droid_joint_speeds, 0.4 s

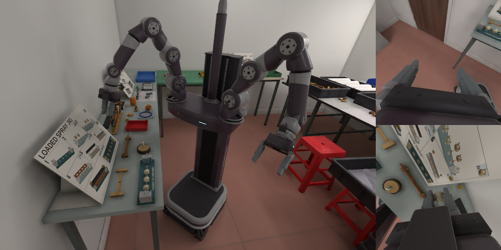R joints 25 13 12 115 3 23 -57, 426 -351 211, 27 -10 -96, 47 -86 22, 26. L joints 82 23 10 133 77 50 7, 260 435 182, 73 -13 -67, -29 -95 -14, 94. Torso joints 706. Base. Camera 867 476 650, -71 -49 -51, -59 81 4

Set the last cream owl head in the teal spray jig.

[-0.71, -0.03, 0.03, 0.47, -0.05, -0.50, 1.88, 1.00, 0.00, -0.08, 0.17, -0.10, -0.01, 0.00, 0.01, 0.00, 0.005, 0.000, 0.000, 0.000]
